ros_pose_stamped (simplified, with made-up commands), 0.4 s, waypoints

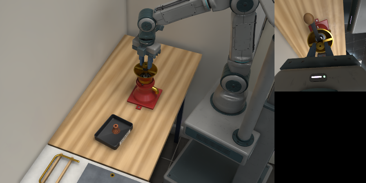R 395 187 205, 0 0 -100, -100 0 0, 29. Camera -199 1104 1194, 39 -56 -73, -82 -57 0
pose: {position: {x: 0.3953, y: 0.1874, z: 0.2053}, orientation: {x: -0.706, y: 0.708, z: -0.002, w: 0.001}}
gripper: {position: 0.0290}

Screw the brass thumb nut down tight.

pose: {position: {x: 0.3959, y: 0.1868, z: 0.2052}, orientation: {x: -0.706, y: 0.708, z: -0.002, w: 0.001}}
gripper: {position: 0.0459}
